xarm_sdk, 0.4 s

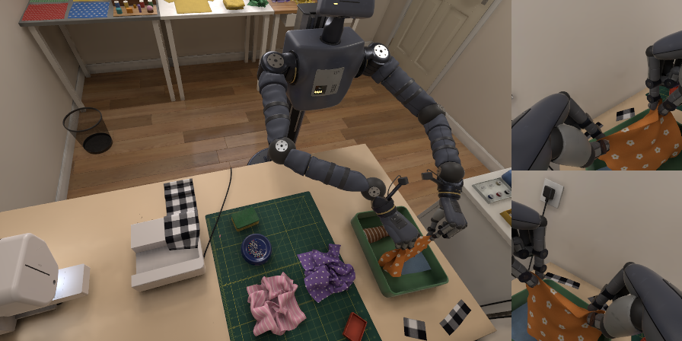R 758 32 916, 35 34 -87, 91 11 41, 0, tips 11 37 125, 17 50 125, 6 45 62, -10 43 56, -22 42 51. L 760 138 916, 33 -36 -87, -90 17 -41, 0, tips 17 -38 125, 17 -50 125, 6 -45 63, -10 -43 56, -22 -42 51. Base. Camera 874 -573 1677, -54 23 -81, 28 96 8
right.set_servo_cartesian([757.7, 32.3, 915.7, 154.9, -15.8, 104.3])
right.set_gripper_position(0)
right.move_thumb(11.1, 37.0, 125.1)
right.move_index(16.9, 50.1, 125.2)
right.move_middle(6.3, 44.8, 62.3)
right.move_ring(-10.0, 43.1, 55.9)
right.move_little(-21.6, 42.1, 51.1)
left.set_servo_cartesian([760.1, 138.0, 916.1, -155.0, -15.7, -107.6])
left.set_gripper_position(0)
left.move_thumb(17.0, -37.9, 124.9)
left.move_index(16.8, -50.3, 125.3)
left.move_middle(6.4, -44.9, 62.7)
left.move_ring(-10.2, -43.2, 56.1)
left.move_little(-21.7, -41.6, 51.1)
base.move(0.0, 0.0, 0.0)

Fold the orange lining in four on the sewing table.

right.set_servo_cartesian([757.5, 32.3, 926.1, 154.2, -15.6, 104.4])
right.move_thumb(16.2, 52.4, 120.4)
right.move_index(19.0, 37.0, 120.4)
right.move_ring(-10.1, 43.2, 55.4)
right.move_little(-21.9, 42.0, 51.6)
left.set_servo_cartesian([760.2, 138.0, 926.9, -154.4, -15.5, -107.8])
left.move_thumb(17.9, -63.2, 114.3)
left.move_index(21.8, -25.9, 113.1)
left.move_middle(6.4, -44.7, 62.9)
left.move_ring(-10.3, -43.3, 55.8)
left.move_little(-21.2, -40.7, 51.2)
